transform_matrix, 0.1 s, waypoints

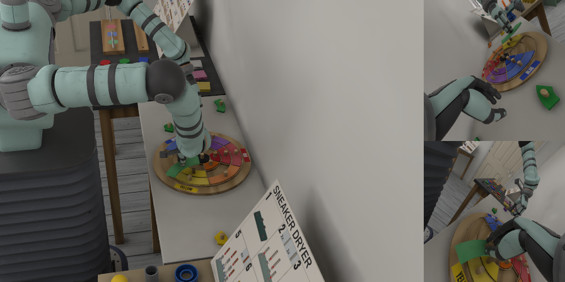R 419 -79 76, -5 12 -99, 9 99 12, 5, tips 12 31 104, 20 48 106, 5 49 105. L 496 207 67, 0 -2 -100, -46 89 -2, 19, tips 13 -24 104, 20 -55 106, 5 -55 105. Base. Camera 244 -1246 1051, 17 78 -61, 98 -20 3
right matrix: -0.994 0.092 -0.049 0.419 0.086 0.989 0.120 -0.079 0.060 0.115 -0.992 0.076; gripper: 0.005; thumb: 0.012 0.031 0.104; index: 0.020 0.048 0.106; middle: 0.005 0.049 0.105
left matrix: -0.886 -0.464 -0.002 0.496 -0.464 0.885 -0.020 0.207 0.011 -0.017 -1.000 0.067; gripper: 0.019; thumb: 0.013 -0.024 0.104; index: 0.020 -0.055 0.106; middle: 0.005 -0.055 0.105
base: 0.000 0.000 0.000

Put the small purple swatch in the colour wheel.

right matrix: -0.956 -0.273 -0.111 0.406 -0.284 0.954 0.097 -0.053 0.079 0.124 -0.989 0.075; gripper: 0.000; thumb: 0.013 0.035 0.103; index: 0.019 0.046 0.105; middle: 0.005 0.047 0.104
left matrix: -0.849 -0.529 -0.001 0.493 -0.528 0.849 -0.013 0.250 0.008 -0.010 -1.000 0.067; thumb: 0.013 -0.023 0.104; index: 0.020 -0.054 0.106; middle: 0.005 -0.054 0.105
